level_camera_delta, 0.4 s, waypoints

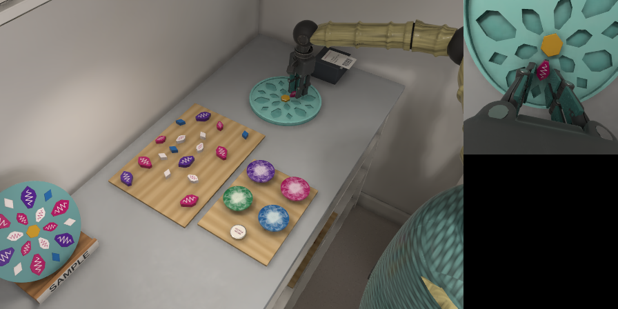R 246 992 1236, 0 100 -1, -56 1 83, 28. Base. Camera 1823, 0 74 68, 100 0 0

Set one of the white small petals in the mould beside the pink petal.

R491458489 B500500500
